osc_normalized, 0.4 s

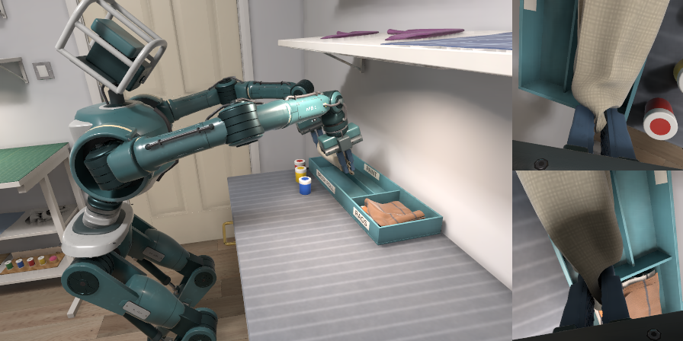R 663 -103 112, 31 2 -95, 95 1 31, 9. L 651 117 111, 31 0 -95, -95 -3 -31, 8. Base. Camera 302 -959 498, 9 92 -39, 99 -13 -7

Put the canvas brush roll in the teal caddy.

[0.128, -0.005, -0.100, -0.004, -0.021, -0.001, 0.90, 0.123, -0.001, -0.100, 0.005, -0.009, -0.006, 0.88, 0.000, 0.000, 0.000]
